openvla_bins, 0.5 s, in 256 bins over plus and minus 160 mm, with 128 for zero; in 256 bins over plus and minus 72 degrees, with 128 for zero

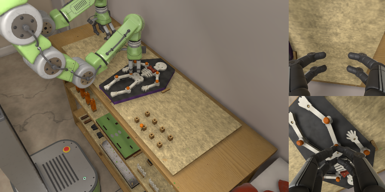R -47 -128 1257, -2 69 72, -4 -72 69, 0, tips 18 -6 147, 18 5 146, -18 7 146, -18 -5 146. L -217 -325 1404, -1 69 72, -70 -52 49, 50, tips 18 33 132, 18 -33 132, -18 -33 132, -18 33 132. Base. Camera 893, 2 -69 -72

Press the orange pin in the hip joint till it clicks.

127 134 133 128 128 128 0 128 129 127 128 126 127 128 126 127 128 130 127 128 128 128 128 128 128 101 128 128 128 128 128 128 128 128 128 128 128 128 128 128 128
